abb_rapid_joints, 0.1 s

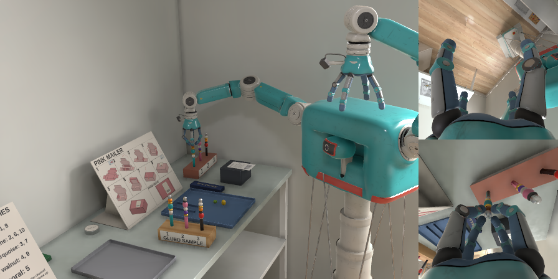R joints 16 105 -36 63 -67 79 2, 291 -756 990, -1 0 -100, -84 55 1, 18, tips 0 -15 123, 16 0 123, 0 16 123, -15 0 123. L joints 150 61 -116 64 -41 115 -46, 401 290 1399, 1 0 -100, 25 -97 1, 126, tips 0 73 123, 73 0 123, 0 -73 123, -73 0 123. Torso joints 462. Base. Camera 1399 1105 1713, -52 -80 -31, -83 55 -4
T_ROB_R: MoveAbsJ [15.9,104.8,-36.2,63.1,-66.7,78.7,2.0], vmax, fine, tool0;
T_ROB_R: g_MoveTo 17.5;
T_ROB_R: Set_thumb [0.0,-15.3,122.9];
T_ROB_R: Set_index [15.5,0.0,123.0];
T_ROB_R: Set_middle [0.0,15.7,122.8];
T_ROB_R: Set_ring [-15.4,0.0,123.2];
T_ROB_L: MoveAbsJ [150.2,60.6,-115.8,64.3,-41.4,115.3,-45.8], vmax, fine, tool0;
T_ROB_L: g_MoveTo 126.1;
T_ROB_L: Set_thumb [0.0,72.7,123.1];
T_ROB_L: Set_index [72.8,0.0,123.1];
T_ROB_L: Set_middle [0.0,-72.8,123.1];
T_ROB_L: Set_ring [-72.8,0.0,123.1];
Set_torso [461.8];
Set_base [0.0,0.0,0.0];

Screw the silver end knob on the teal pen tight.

T_ROB_R: MoveAbsJ [15.2,104.5,-35.1,62.7,-66.8,79.2,-26.2], vmax, fine, tool0;
T_ROB_R: Set_thumb [0.0,-15.4,122.9];
T_ROB_R: Set_index [15.6,0.0,123.0];
T_ROB_R: Set_middle [0.0,15.0,122.8];
T_ROB_R: Set_ring [-15.5,0.0,123.2];
